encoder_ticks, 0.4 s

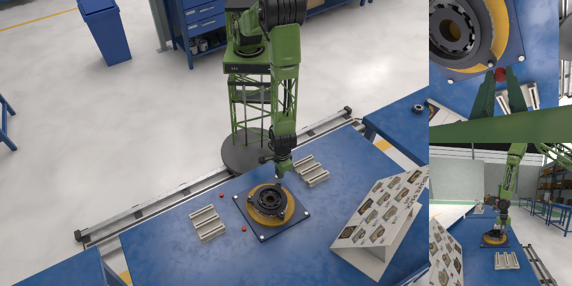R joints -17 54 117 0 10 75, 735 202 108, -1 0 -100, -85 -53 1, 19. Torso joints 894. Base. Camera 1537 178 1212, -65 -20 -74, -18 98 -10
1859,2658,3375,2043,2162,2902,19,894,0,0,2048

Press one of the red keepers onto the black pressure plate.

1862,2676,3347,2042,2170,2901,0,894,0,0,2048
